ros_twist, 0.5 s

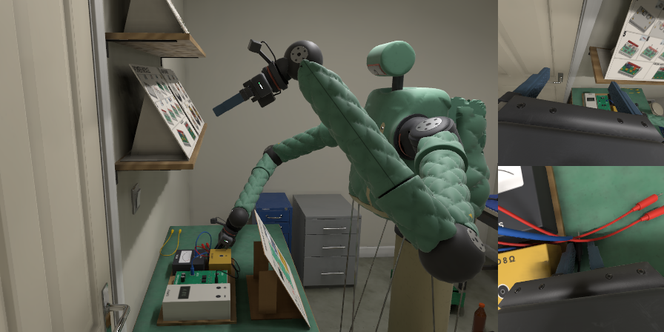R 682 -350 15, 52 -11 -85, -21 -98 0, 24. L 767 338 723, 78 -37 -50, -40 -91 4, 110. Base. Camera 957 1260 793, -26 -94 -22, -97 26 0

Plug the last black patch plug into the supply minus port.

right_twist: {linear: {x: 0.001, y: 0.001, z: 0.001}, angular: {x: 0.00, y: 0.00, z: 0.00}}
right_gripper: {position: 0.000}
left_twist: {linear: {x: 0.000, y: 0.000, z: 0.000}, angular: {x: 0.00, y: 0.00, z: 0.00}}
left_gripper: {position: 0.110}
cmd_vel: {linear: {x: 0.000, y: 0.000}, angular: {z: 0.000}}
